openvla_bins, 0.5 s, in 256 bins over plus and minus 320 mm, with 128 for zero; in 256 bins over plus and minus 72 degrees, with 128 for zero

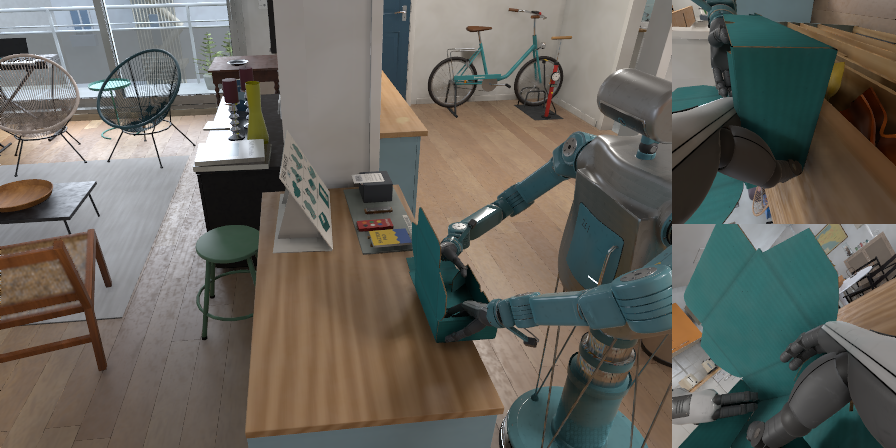R 300 136 1355, 11 59 -80, -99 -4 -16, 79, tips 17 -2 122, 22 92 125, 4 92 125. L 276 273 1221, -69 67 27, 13 49 -86, 13, tips 16 -40 124, 21 -67 124, 4 -68 124. Base. Camera 1737, -2 -86 -50

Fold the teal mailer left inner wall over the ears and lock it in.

128 127 130 128 128 128 199 128 129 128 128 128 128 128 128 128 128 127 127 128 128 128 0 128 128 128 128 128 128 128 128 128 128 128 128
